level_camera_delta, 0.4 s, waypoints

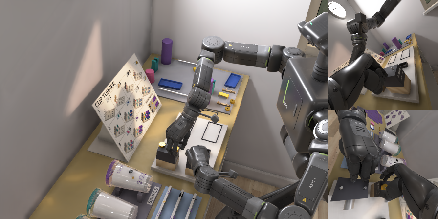R 116 1101 1104, 0 100 0, -72 0 -70, 31, tips 14 24 124, 24 69 126, 7 69 125, -10 40 66, -21 39 59. L 192 1109 1064, -4 84 54, 9 54 -83, 0, tips 21 -44 80, 18 -45 123, 6 -43 75, -10 -40 67, -22 -39 60. Base. Camera 2029, 3 63 77, 100 -6 0

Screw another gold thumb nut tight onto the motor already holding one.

R475501523500500500498t500500499i500500500m500500500r500500500l500500499 L500513500498500500500t500500500i502509495m500500501r500500501l500500501 B500500500
